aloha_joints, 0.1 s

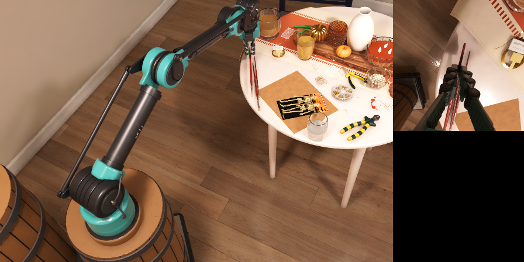R joints -39 63 103 2 88 145, 895 533 55, 1 5 -100, 96 -28 0, 5. Camera 509 -805 1339, 4 62 -79, 96 -23 -13
[-0.687, 1.100, 1.799, 0.031, 1.529, 2.537, 0.04]

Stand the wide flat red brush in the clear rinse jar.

[-0.648, 1.002, 1.797, 0.072, 1.477, 2.495, 0.00]
